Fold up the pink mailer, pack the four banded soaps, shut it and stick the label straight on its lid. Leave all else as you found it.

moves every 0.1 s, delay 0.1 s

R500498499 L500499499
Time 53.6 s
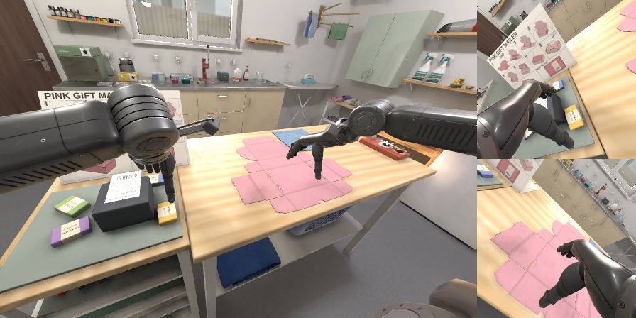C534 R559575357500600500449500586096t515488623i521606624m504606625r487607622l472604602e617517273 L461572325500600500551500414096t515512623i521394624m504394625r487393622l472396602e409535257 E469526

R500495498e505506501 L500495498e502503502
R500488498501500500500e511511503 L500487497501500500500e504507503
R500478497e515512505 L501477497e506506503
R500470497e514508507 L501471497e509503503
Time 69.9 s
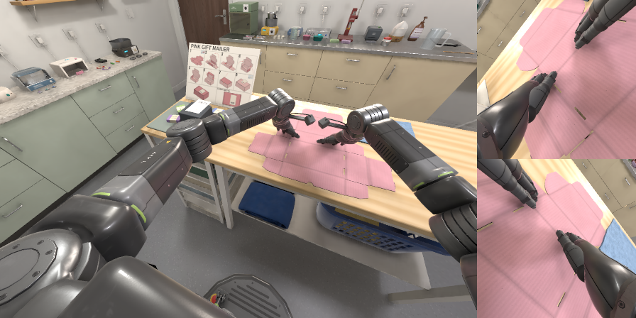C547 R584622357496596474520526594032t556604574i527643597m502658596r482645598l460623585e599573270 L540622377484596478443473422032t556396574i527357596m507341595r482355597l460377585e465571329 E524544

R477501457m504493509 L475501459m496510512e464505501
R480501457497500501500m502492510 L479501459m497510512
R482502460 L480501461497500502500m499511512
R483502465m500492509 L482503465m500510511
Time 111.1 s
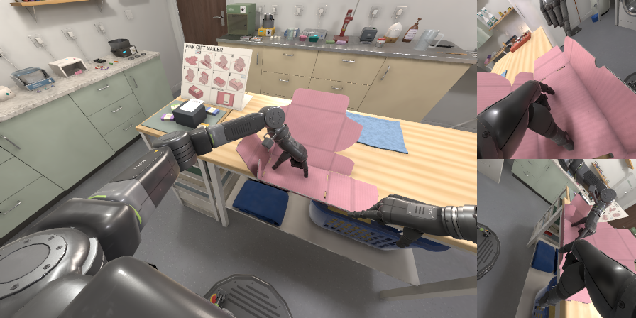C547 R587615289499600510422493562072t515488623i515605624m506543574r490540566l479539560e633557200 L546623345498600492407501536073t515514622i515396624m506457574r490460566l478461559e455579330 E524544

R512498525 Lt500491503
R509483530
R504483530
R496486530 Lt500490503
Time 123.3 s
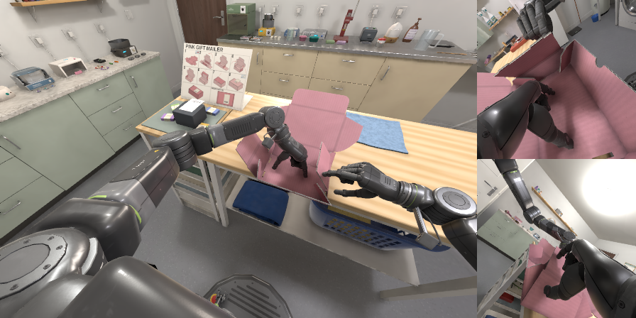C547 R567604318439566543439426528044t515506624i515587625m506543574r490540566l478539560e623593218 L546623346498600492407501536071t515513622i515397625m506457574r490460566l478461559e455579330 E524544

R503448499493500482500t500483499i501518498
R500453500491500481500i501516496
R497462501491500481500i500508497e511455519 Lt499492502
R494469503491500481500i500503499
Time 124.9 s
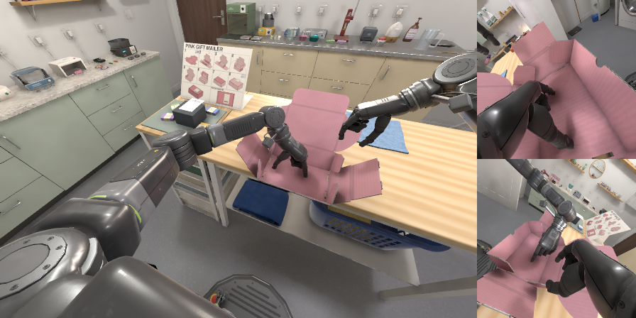C547 R584585344484598490410490542028t515517624i515577625m506543574r490540566l478539560e609553266 L546622345498600492407501536071t515513622i516397625m506457574r490460566l478461559e455578329 E524544

R504521506t500503500i500496500r500500501
Rt500502500i500497500r500500501
Rt501516497i501485497m500500498r500500497l500500498 Lt498494501
Rt500502500i500499500m500500501r500500499l500499500
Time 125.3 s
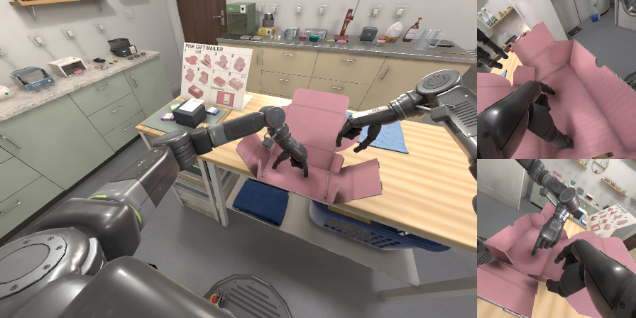C547 R586593346485598488409491541022t515521624i515572625m506544574r490540567l479539560e602556271 L546622345498600492407501536071t515513622i515397624m506457574r490460566l478461559e455578329 E524544

Rt500506499i500495499m500499500r500500499l500500499 Li500512503
R500511500t499493501i499508501m500500501r500500501l500500501
R501528500t500495501
R502539500
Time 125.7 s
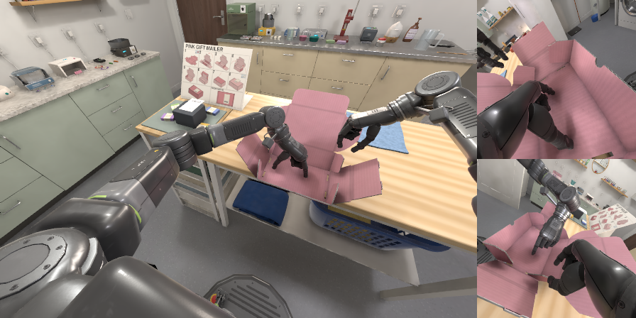C547 R586595346485598488409491542016t515525624i515568625m506543574r490540565l479539559e603556271 L546622345498600492407500536071t515513622i515397624m506457574r490460566l478461559e455578329 E524544

R502534500t500500501i500502501
R499521500t500506500i500495500
R497509501i500489500
R495501501500500500500t500506500
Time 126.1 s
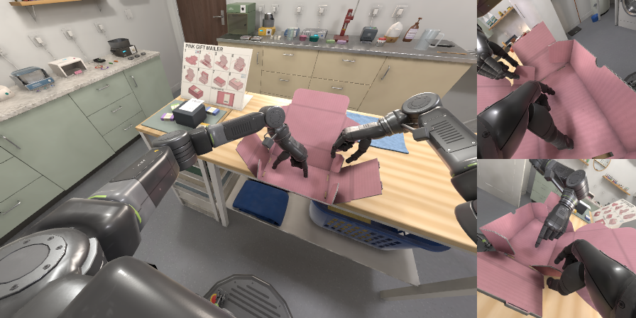C547 R586607346485598488409491542017t515525625i515570625m506544574r490540566l479539559e602562271 L546622345498600492407501536071t515513622i515397624m506457574r490460566l478461559e455578329 E524544

R495499502t500505500i500496500
R493499502t500504500i500497500
R492500503t500502500i500501500
R493500503t500507498i501491498m500500499r500500499l500500499
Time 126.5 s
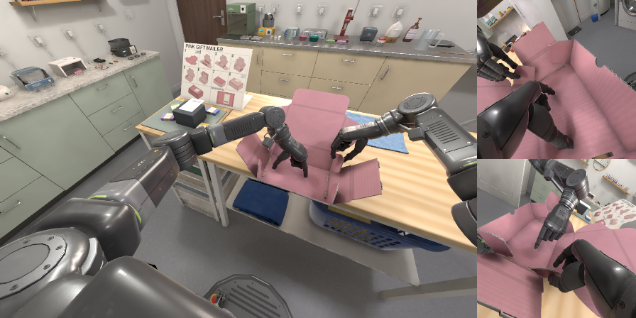C547 R584607347485598488410491542007t515530625i515562625m506544574r490540566l479539559e601563271 L546622345498600492407501536071t515513622i515397624m506457574r490460566l478461559e455578329 E524544

R496499502t501517494i503482494m500500497r500500497l500500497
Rt502522492i504478492l501500497
Rt502515494i503487494m500500497r500500497l501501497
Rt503523489i504480489m500500497r500500497l501501498
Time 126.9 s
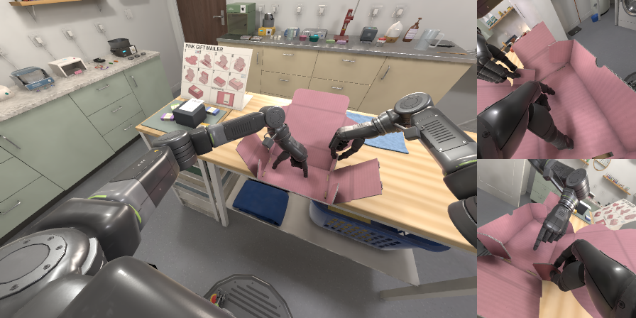C547 R583607348485598488410491542000t516539622i517552623m506544571r490540563l479539557e600563272 L546622345498600492407501536071t515513622i515397624m506457574r490460566l478461559e455578329 E524544

Rm500500497l501501498
R498499497503500499500t502524489i503478488m500500497r500500497l500500498
R495500491507501496500m500500497l500500498e529506475
R493501484511501494500m500500497r500501497l500500498e540508462
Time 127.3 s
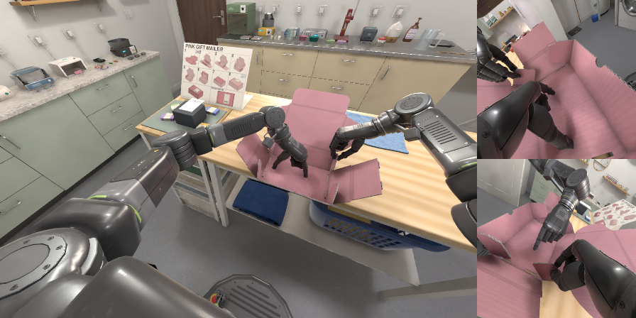C547 R583607347486598490410491542000t516540622i517552623m507544568r490540560l479540554e601563271 L546622345498600492407501536071t515513622i515397624m506457574r490460566l478461559e455578329 E524544

R491502480514501494500i504477488m500500497l500501498
R491503480515501494500
R491504482515501494500t503523489m500501498r500501498l500501499
R492506485515502493500
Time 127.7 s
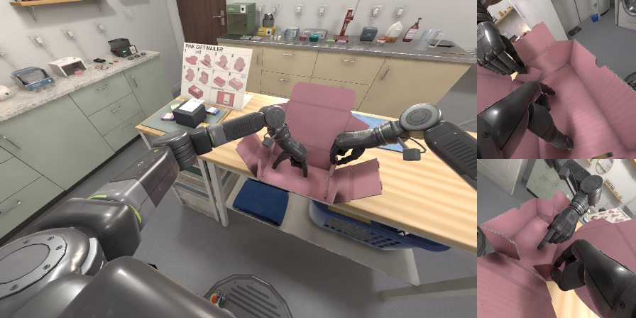C547 R580608342495600508410492542000t515540622i517552623m507544564r490541558l479541552e615566257 L546622345498600492407501536071t515513622i515397624m506457574r490460566l478461559e455578330 E524544

R492506487516502493500
R493507487516501493500m500500499r499501499l500501499
R493507487515501493500
R493510489513501494500
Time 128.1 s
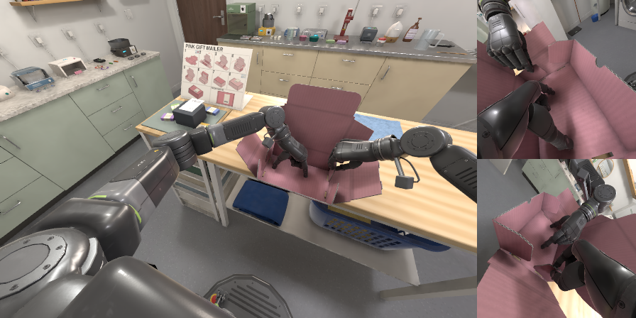C547 R579609338503597526410492542000t515540622i517551623m507545563r490542556l478541551e623569245 L546622345498600492407501536071t515513622i515397624m506457574r490460566l478461559e455578330 E524544

R495517493508500497500
R497520497
R500517499
R500516500
